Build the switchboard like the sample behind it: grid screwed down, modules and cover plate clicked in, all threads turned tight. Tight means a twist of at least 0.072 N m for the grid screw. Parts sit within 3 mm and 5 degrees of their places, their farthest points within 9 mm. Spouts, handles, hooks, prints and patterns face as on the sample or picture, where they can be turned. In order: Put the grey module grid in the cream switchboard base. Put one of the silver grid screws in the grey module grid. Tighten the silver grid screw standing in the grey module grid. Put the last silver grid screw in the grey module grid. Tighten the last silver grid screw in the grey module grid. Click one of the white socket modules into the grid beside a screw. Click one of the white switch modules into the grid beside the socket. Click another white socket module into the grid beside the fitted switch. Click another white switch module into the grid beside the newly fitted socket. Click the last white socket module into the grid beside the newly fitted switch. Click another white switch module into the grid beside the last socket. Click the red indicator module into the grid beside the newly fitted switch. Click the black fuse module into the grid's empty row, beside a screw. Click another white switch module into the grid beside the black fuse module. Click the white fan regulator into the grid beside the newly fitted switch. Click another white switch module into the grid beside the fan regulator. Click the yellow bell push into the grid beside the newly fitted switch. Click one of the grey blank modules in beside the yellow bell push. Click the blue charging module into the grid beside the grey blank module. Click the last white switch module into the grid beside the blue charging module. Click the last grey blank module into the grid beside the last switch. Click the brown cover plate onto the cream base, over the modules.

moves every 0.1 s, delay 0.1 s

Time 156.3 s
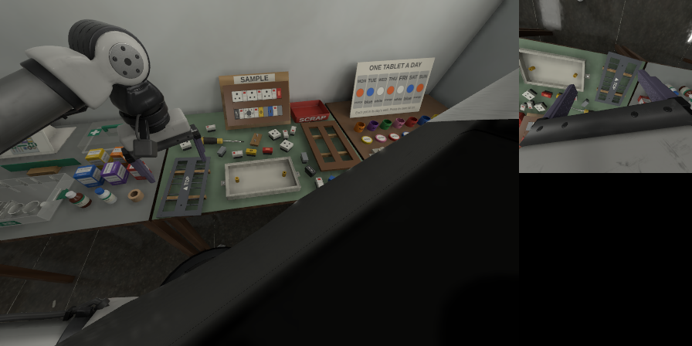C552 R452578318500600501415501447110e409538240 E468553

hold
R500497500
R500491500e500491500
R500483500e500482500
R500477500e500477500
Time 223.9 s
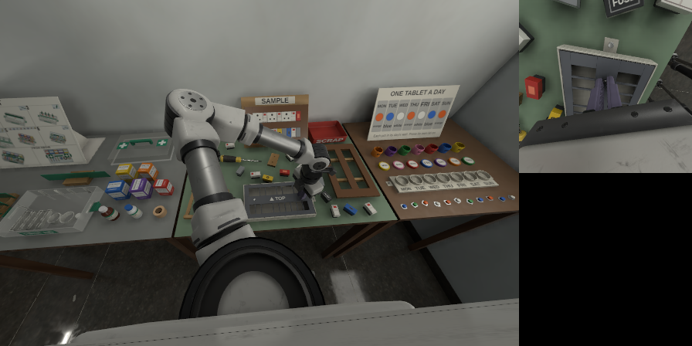C552 R542653342499600500525500403008e462554332 E496553

R502501500499560499500
R502501500499560499500
R502501500499561499500
R502501500499561499500
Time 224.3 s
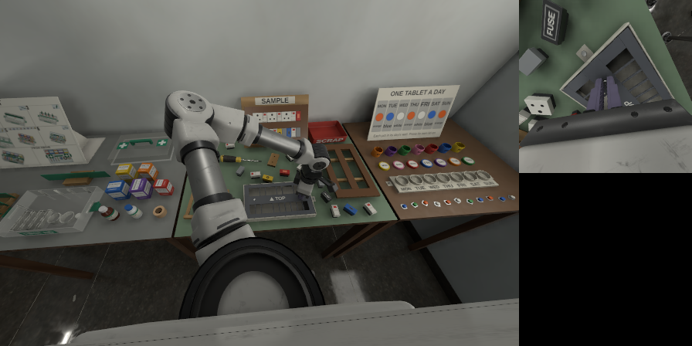C552 R542653342499600500450500413008e462555332 E496553

R502501500499560499500
R502501500499560499500
R502501499499560500500
R502501499499560500500
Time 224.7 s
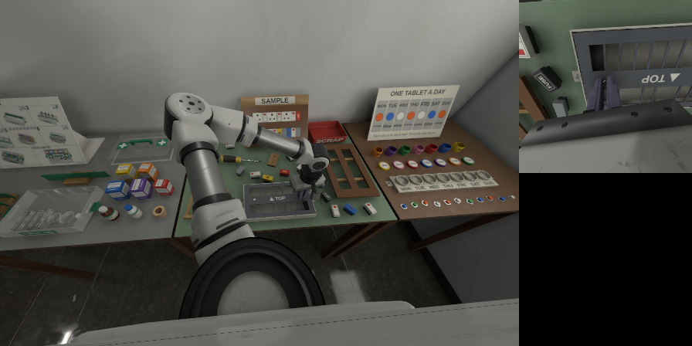C552 R542653343500600500401500485008e461556332 E496553

R501501499499561499500
R501500499499561499500
R501500499499557499510
R501500500499544500506
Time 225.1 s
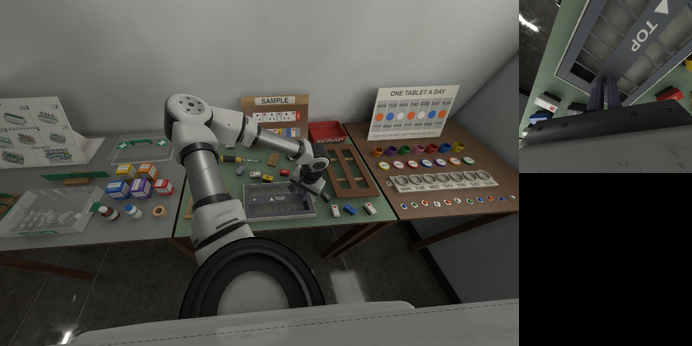C552 R542653342500600500434500575008e461557332 E496553

R501500500500529500500
R501500500500515500500
hold
hold
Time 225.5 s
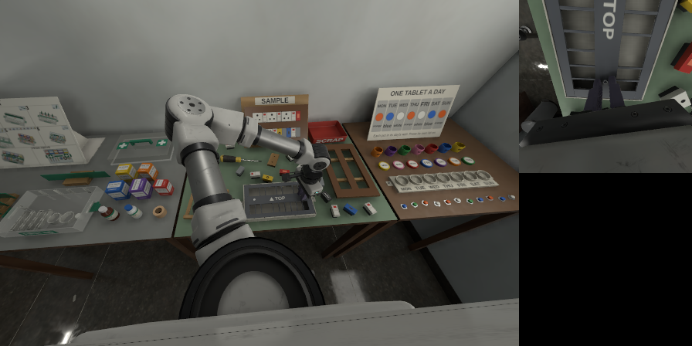C552 R543653342500600500466500594014e461557332 E496553

hold
hold
R500500500500491500500
R500500500500479500500
R500500500500462500500
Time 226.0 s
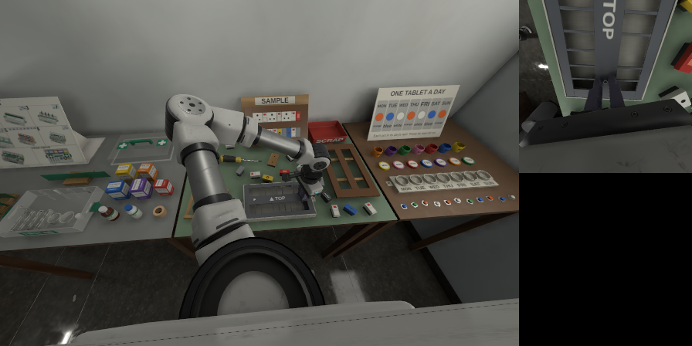C552 R543653342500600500457500590014e461557332 E496553

R499500500501448500500
R499500500501442500500
R500500500500440500500
R501500500500440500500
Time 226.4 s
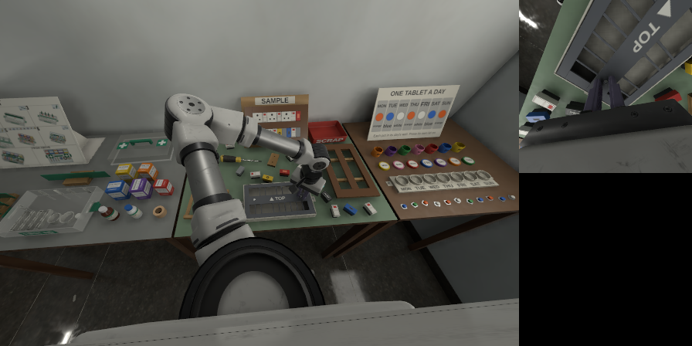C552 R543653342500600500411500546014e461556332 E496553

R501500500501440500500
R500500500501440500500
R500500500500440500500e502496500
R499501500500440500500
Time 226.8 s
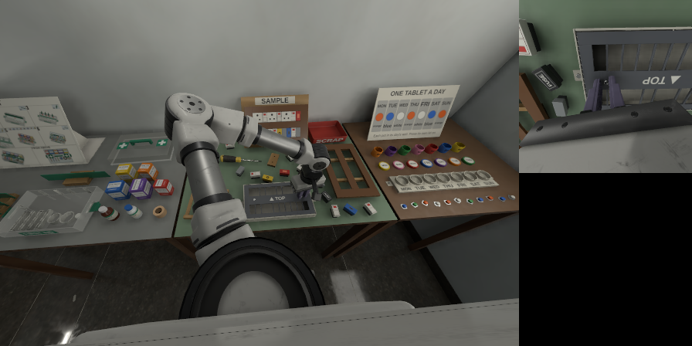C552 R543653342500600500408500460014e461556332 E496553

R500500500500440500500
R500500500500440500500
R500500500501440501500
R500500500501440501500
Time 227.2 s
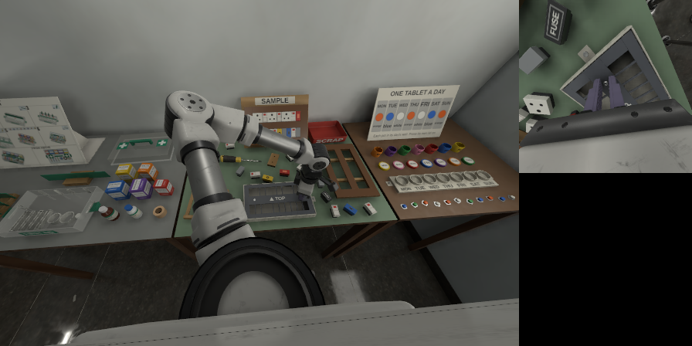C552 R543653342500600500474500404014e462555332 E496553

R500500500501441500500
R499500500500440500500
R499500500500440500500
R500500500501440500500
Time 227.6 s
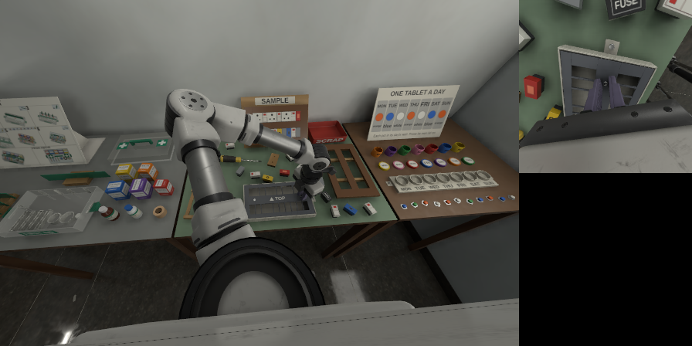C552 R543653342500600500558500419014e462554332 E496553

R500500500501440500500
R500500500500440500500
R500500500500440500500
R500500500501440501500
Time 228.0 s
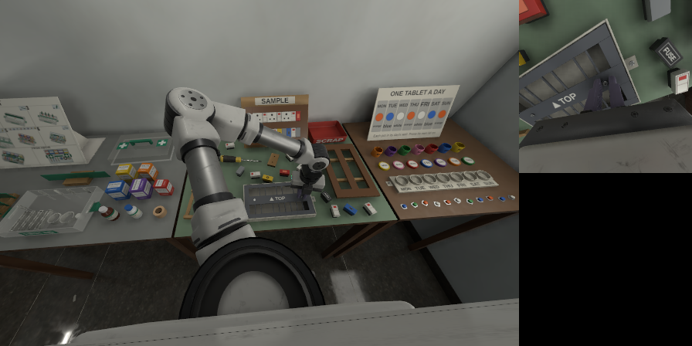C552 R543653342500600500600500505014e463553332 E496553

R500500500501440501486
R501500500500441500500
R500500500500443500500
R500500500500455500500
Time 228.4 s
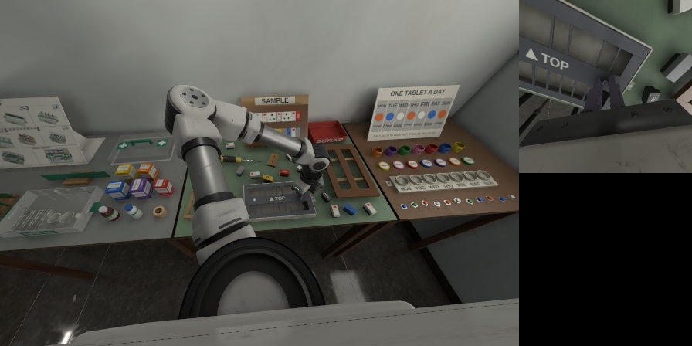C552 R543653342500600500567500574014e463552332 E496553

R501500500501472500500
R501500500501495500500
R500500500500516500500
R500500500500537500500
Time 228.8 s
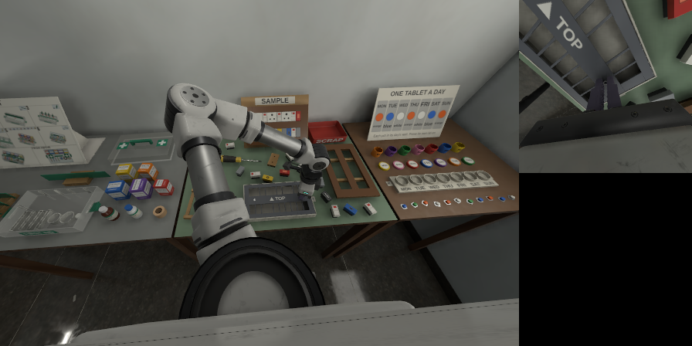C552 R543653342500600500531500595008e464551332 E496553

R501500500500552500500
R501500500499558500500
R501500501499560499500
R501500501499560499500
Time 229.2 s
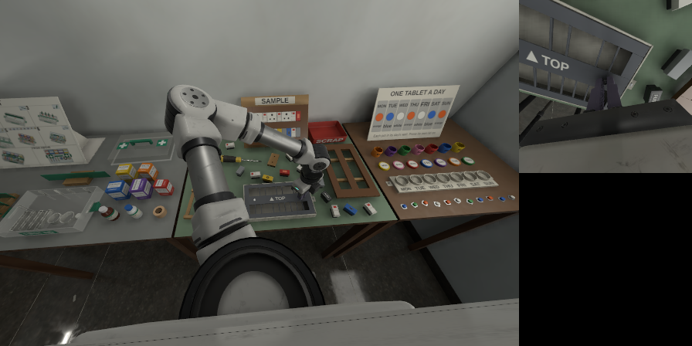C552 R543653342499600500589501545008e463553332 E496553

R501500501500560499500
R501500501500560499500
R501500501499560499500
R501500501499560499500
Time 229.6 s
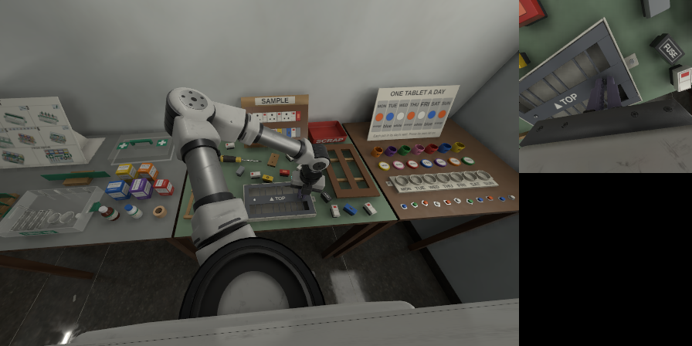C552 R542653342500600500595500469008e463553332 E496553

R502500501500560499500
R502500501500560499500
R502500501499560499500
R502500500499560499500
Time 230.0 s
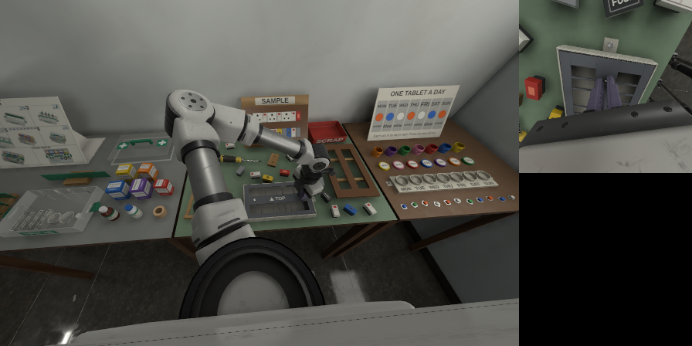C552 R542653342499600500535500406008e462554332 E496553

R502500500499560499500
R502500500499560499500
R502500500499560499500
R502500500499560499500
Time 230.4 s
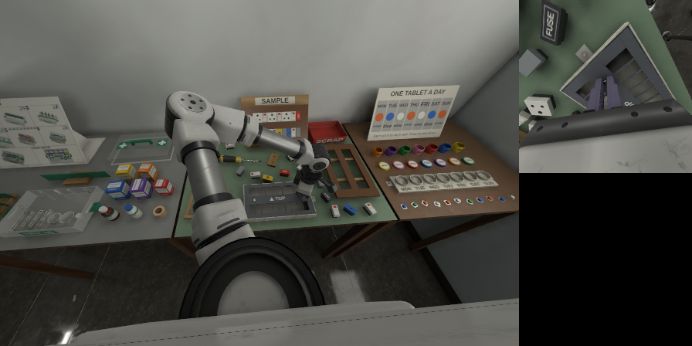C552 R542653342499600500449500414008e462555332 E496553

R502500500499560499500
R502500500499560499500
R502500499499560499500
R502500499499560499500
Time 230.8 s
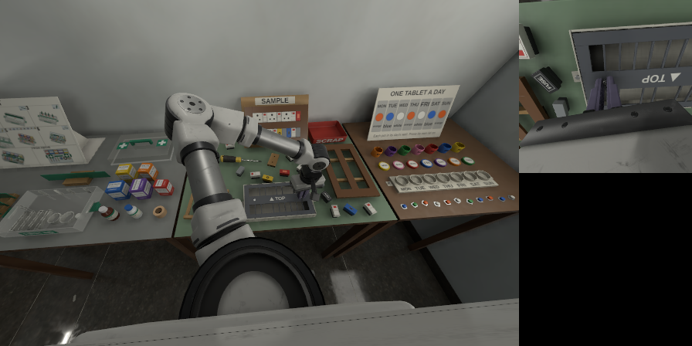C552 R542653342500600500400500496008e461556332 E496553

R501500499499560499500
R501500499499559499500
R501500499499557499510
R501500500500545500506
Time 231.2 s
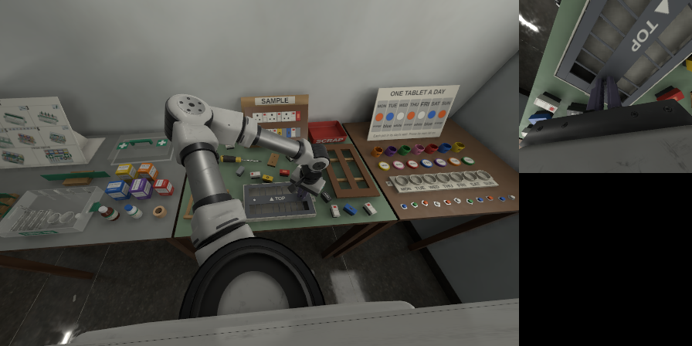C552 R542653342500600500426500567008e461557332 E496553

R501500500500529500500
R501500500500515500500
hold
hold
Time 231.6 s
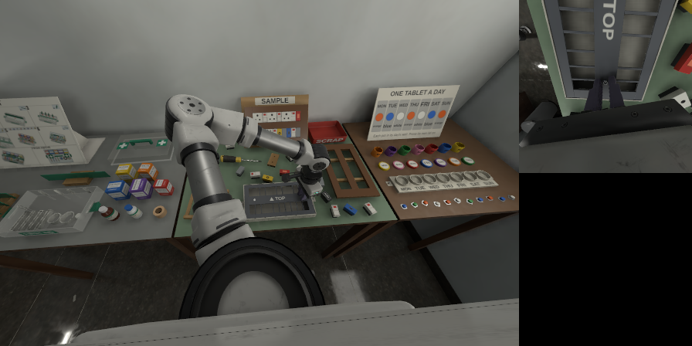C552 R543653342500600500467500594014e461557332 E496553

hold
hold
hold
R500500500500490500500
R500500500500478500500
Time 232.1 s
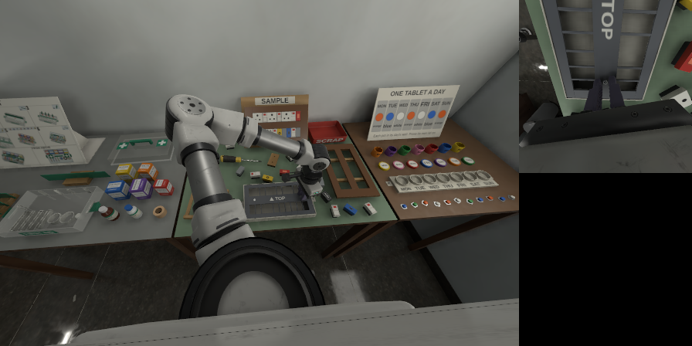C552 R543653342500600500465500594014e461557332 E496553

R500500500500462500500
R500500500500449500500
R500500500500442500500
R500500500501440500500
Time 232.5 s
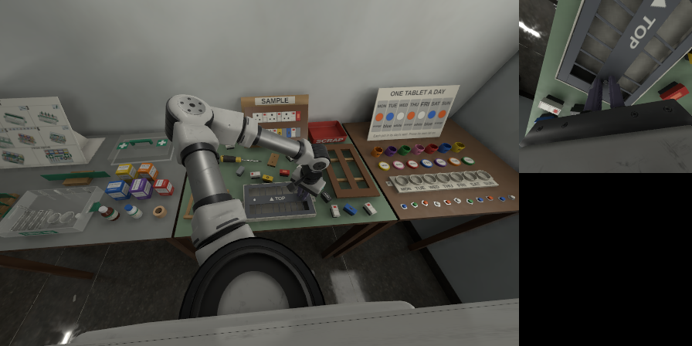C552 R543653342500600500417500556014e461557332 E496553

R500500500501440500500e502495500
R500500500500440500500
R500500500500440500500
R500500499500440500500
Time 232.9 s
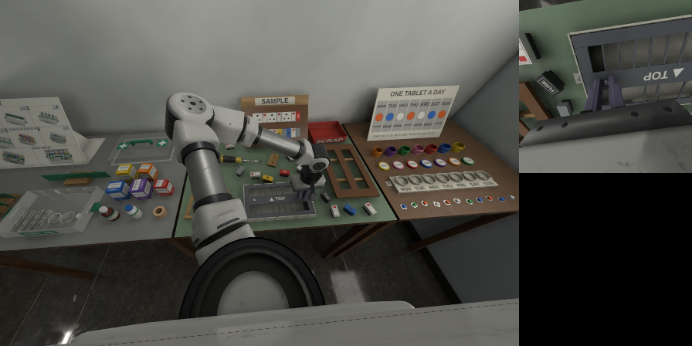C552 R543653342500600500405500470014e462556332 E496553

R500500500500440500500
R499500500501440500500
R499500500501440501500
R500500500500440500500
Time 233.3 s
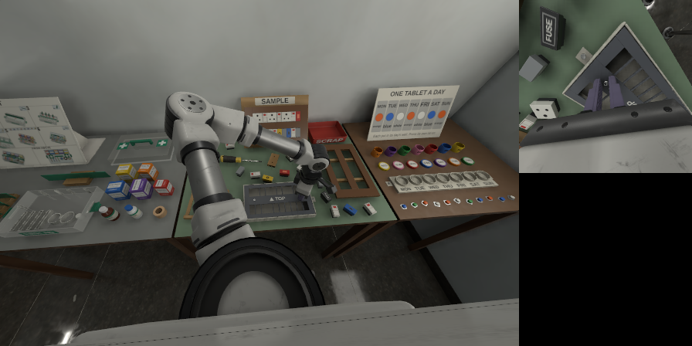C552 R543653342500600500474500404014e462555332 E496553

R500500500500440500500
R500500500500440500500
R500500500501441500500
R500500500501441501500
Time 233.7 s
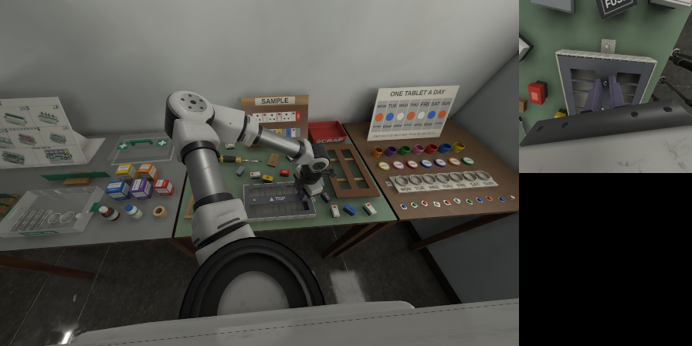C552 R543653342500600500549500413014e462555332 E496553

R500500500500440500500
R500500500500440500500
R500500500501440500500
R500500500501440501500e504494500
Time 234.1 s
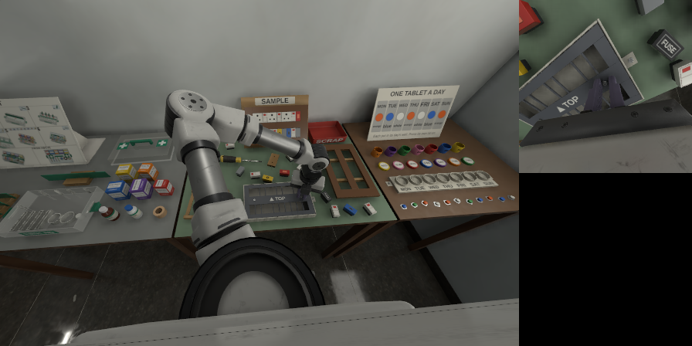C552 R543653342500600500599500483014e462555332 E496553

R500500500500440501500
R500500500500440500486
R500500500501440500500
R500500500501443500500
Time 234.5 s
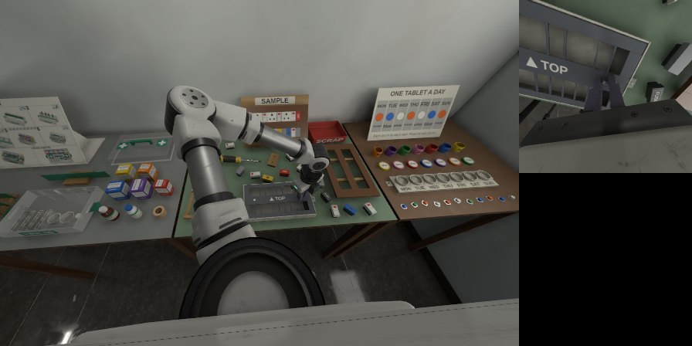C552 R543653342500600500567500574014e463552332 E496553

R501500500500456500500
R501500500500472500500
R501500500500495500500
R501500500500516500500
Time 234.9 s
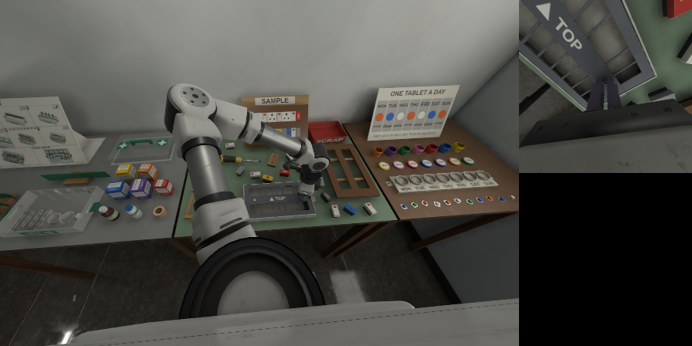C552 R543653342500600500529500596008e464551332 E496553

R501500500500537500500
R501500500500552500500
R501500500499559499500
R501500500499561499500
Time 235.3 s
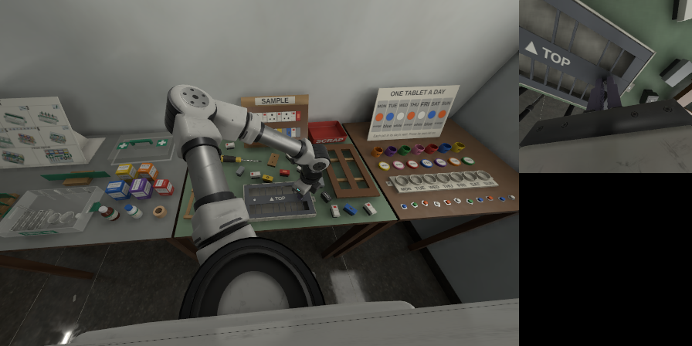C552 R543653342500600500577500564008e464552332 E496553

R501500500499561500500
R501500501500561500500
R501500501499561499500
R501500501499562499500
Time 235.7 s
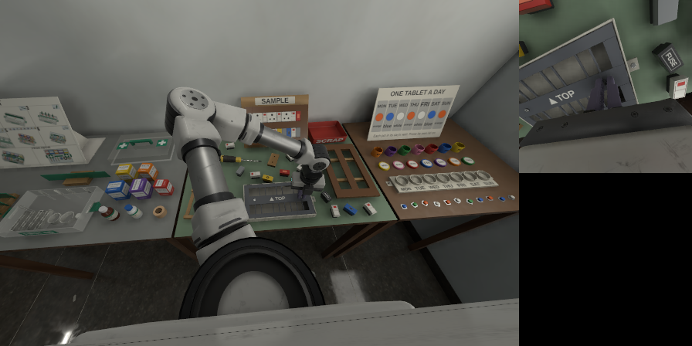C552 R542653342499600500598501481008e463553332 E496553

R501500501499562499500
R502500500500561499500
R502500500500561499500
R502500500499561499500
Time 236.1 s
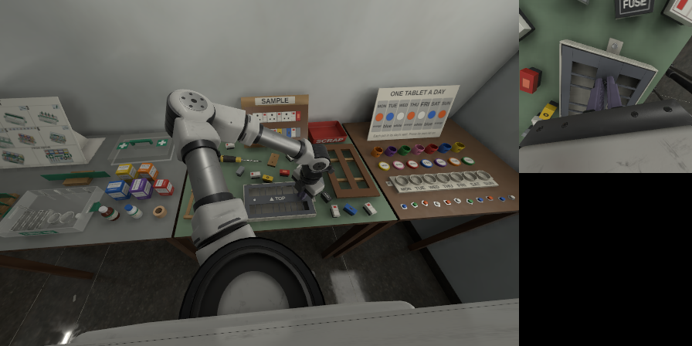C552 R542653342499600500536501407008e463554332 E496553

R502500500499561499500
R502500500499562499500
R502500500499562499500
R502500500499561499500
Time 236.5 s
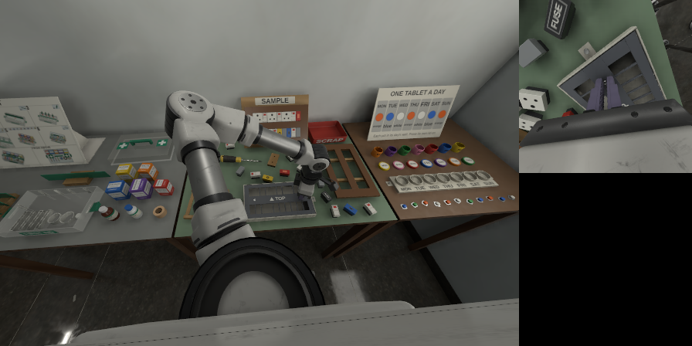C552 R542653342499600501460500408008e462555332 E496553

R502500500499561499500
R502500500499561499500
R502500500499561500500
R502500500499561500500
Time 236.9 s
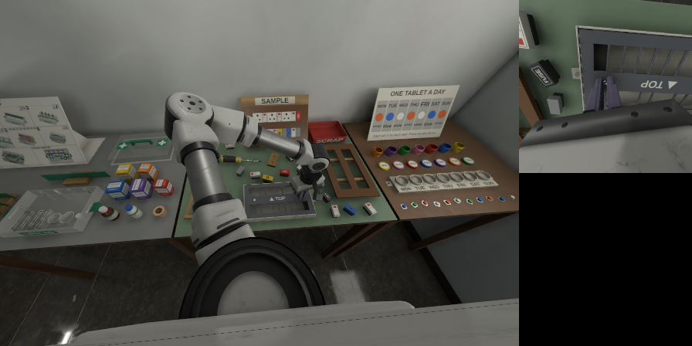C552 R542653342500600500404500473008e462556332 E496553

R502500500499562499500
R501500500499562499500
R501500500499561499500
R501500500499558499510
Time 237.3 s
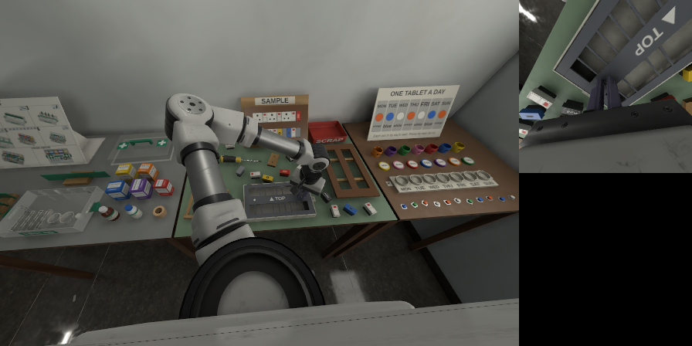C552 R542653342500600500419500558008e461556332 E496553

R501500500500545499506
R501500500500530499500
R501500500500515500500
hold
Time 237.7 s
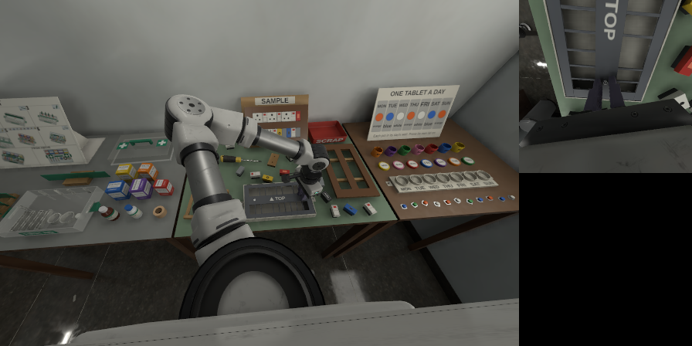C552 R543653342500600500465500594014e461557332 E496553

hold
hold
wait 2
R500500500500491500500
R500500500500479500500
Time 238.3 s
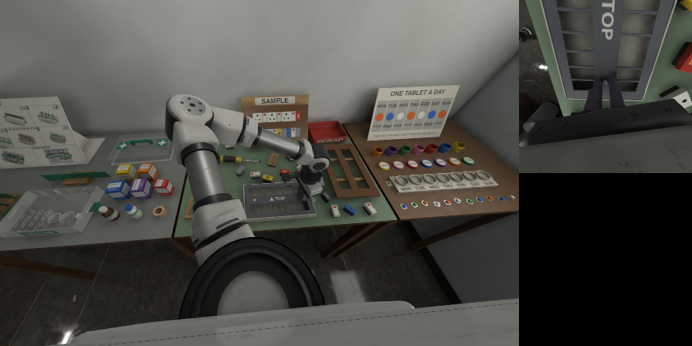C552 R543653342500600500465500593014e461557332 E496553

R500500500500462500500
R500500500500448500500
R500500500501442500500
R500500500501440500500
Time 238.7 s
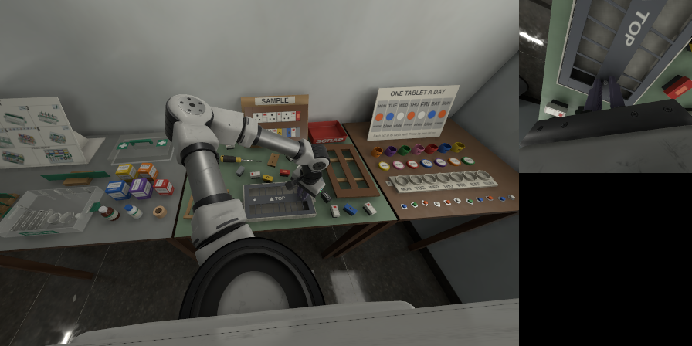C552 R543653342500600500424500564014e461557332 E496553

R500500500500440500500
R500500500500440500500
R500500500500440500500
R500500500500440500500
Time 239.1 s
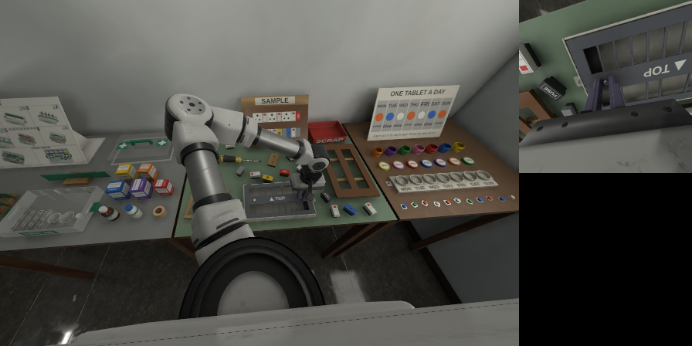C552 R543653342500600500402500481014e461556332 E496553

R500500500500440501500
R500500500501440501500
R500500500501440500500e503496500
R500500500501440500500
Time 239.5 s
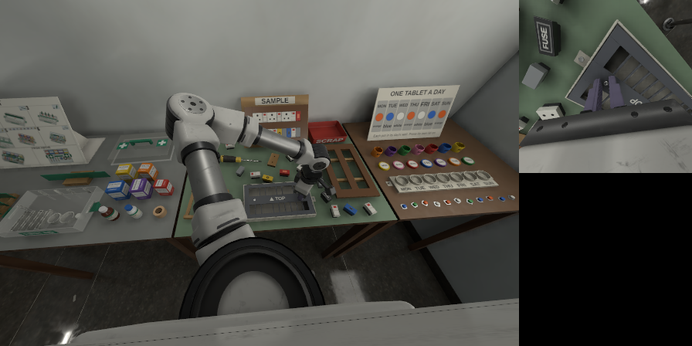C552 R543653342500600500463500407014e462555332 E496553

R500500499500440500500
R500500500500440500500
R500500500501440500500
R500500500501441500500
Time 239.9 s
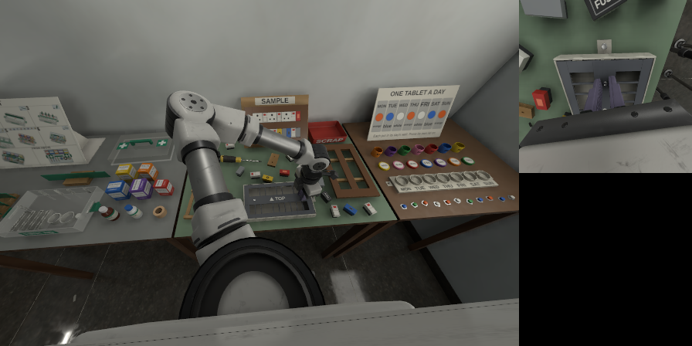C552 R543653342500600500549500413014e462555332 E496553

R500500500500441500500
R499500500500440500500
R500500500501440501500
R500500500501440501500
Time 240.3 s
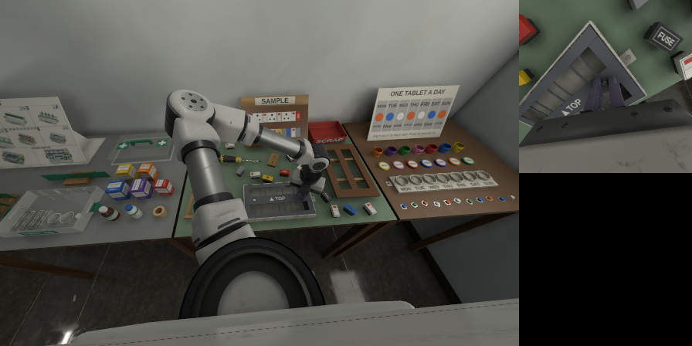C552 R543653342500600500596500472014e462554332 E496553

R500500500501440500500
R500500500500440500486e501494499
R500500500500440500500
R500500500501443500500
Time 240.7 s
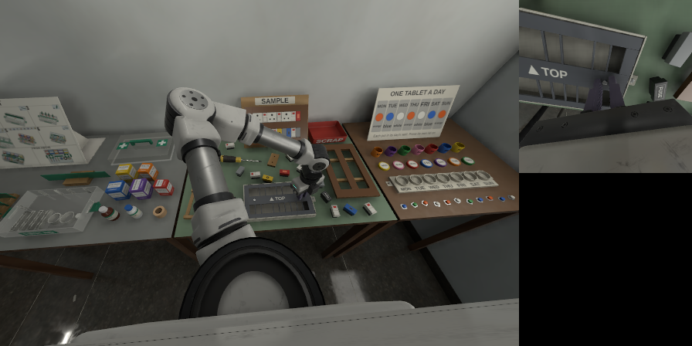C552 R543653342500600500575500566013e464552332 E496553

R501500500501456500500
R501500500500472500500
R501500500500495500500
R501500500500516500500
